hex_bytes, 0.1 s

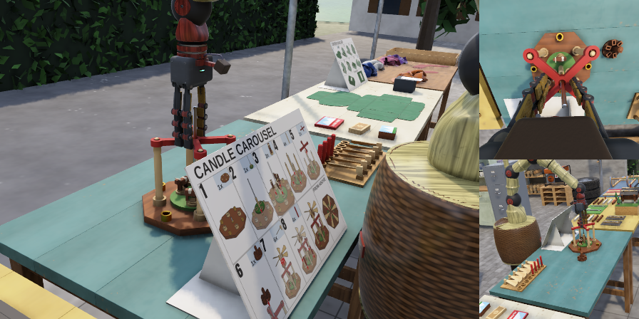R -94 307 889, 1 100 0, 51 0 86, 52. Base. Camera 500, 2 38 93, 100 -5 0

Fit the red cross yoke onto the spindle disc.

800800800800800800805800800800
